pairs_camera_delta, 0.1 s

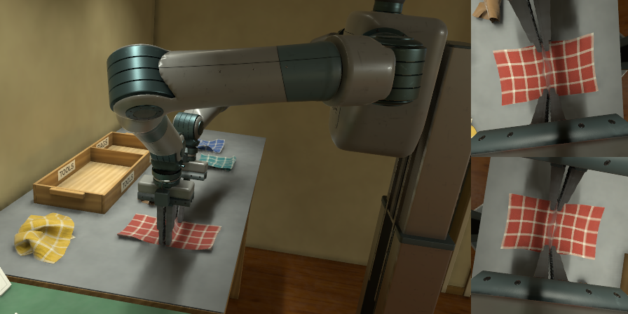R -163 170 1230, -13 98 13, -99 -14 9, 5. L -179 209 1119, -8 90 42, 99 14 -10, 6. Base. Camera 604, 10 -94 -34

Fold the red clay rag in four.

R: position x=+2 y=-20 z=-6 rotation rx=+0.1 ry=+0.0 rz=+0.0 grip=+2 | L: position x=+1 y=-20 z=-7 rotation rx=+0.0 ry=+0.0 rz=+0.1 grip=+1 | base forward=+0 left=+0 turn_left=+0.0
